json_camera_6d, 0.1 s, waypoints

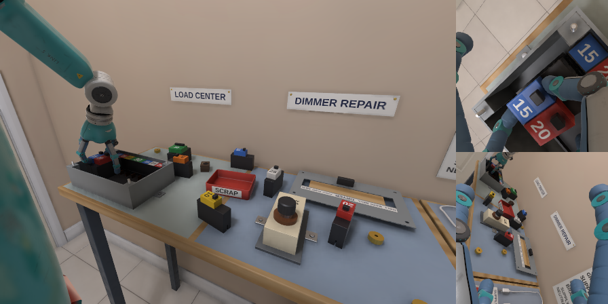R 400 5 -53, -64 -22 73, 76 -28 58, 126, tips 0 -73 123, 72 0 123, 0 72 123, -72 0 123. L -386 15 591, -35 79 50, 44 -33 84, 33, tips 0 21 120, 73 0 120, 0 -25 120, -80 0 118. Base. Head 48 22. Camera 1151, 0 -93 -37
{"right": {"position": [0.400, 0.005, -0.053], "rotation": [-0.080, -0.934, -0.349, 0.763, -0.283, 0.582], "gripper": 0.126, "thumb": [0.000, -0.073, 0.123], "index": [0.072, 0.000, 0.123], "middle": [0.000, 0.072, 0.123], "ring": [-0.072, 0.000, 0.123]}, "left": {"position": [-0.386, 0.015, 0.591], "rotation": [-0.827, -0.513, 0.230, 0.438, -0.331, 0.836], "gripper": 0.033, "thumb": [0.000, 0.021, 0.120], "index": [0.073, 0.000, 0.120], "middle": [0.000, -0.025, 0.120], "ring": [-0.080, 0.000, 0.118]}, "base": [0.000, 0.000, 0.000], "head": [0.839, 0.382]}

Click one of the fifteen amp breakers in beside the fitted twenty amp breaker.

{"right": {"position": [0.400, 0.003, -0.050], "rotation": [-0.081, -0.934, -0.347, 0.763, -0.283, 0.582], "gripper": 0.126, "thumb": [0.000, -0.073, 0.123], "index": [0.072, 0.000, 0.123], "middle": [0.000, 0.072, 0.123], "ring": [-0.072, 0.000, 0.123]}, "left": {"position": [-0.386, 0.011, 0.589], "rotation": [-0.822, -0.519, 0.235, 0.446, -0.329, 0.832], "gripper": 0.018, "thumb": [0.000, -0.006, 0.103], "index": [0.073, 0.000, 0.120], "middle": [0.000, 0.016, 0.093], "ring": [-0.080, 0.000, 0.118]}, "base": [-0.001, 0.000, 0.001], "head": [0.836, 0.383]}
